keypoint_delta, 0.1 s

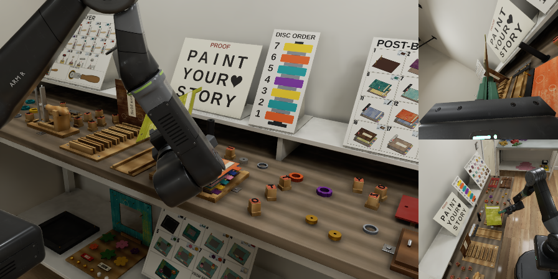R -89 312 868, -15 -18 97, 52 82 23, 1. Base. Camera 462, 1 37 93, 100 -2 0

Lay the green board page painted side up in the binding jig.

R491502471546509506536505501 B500500500
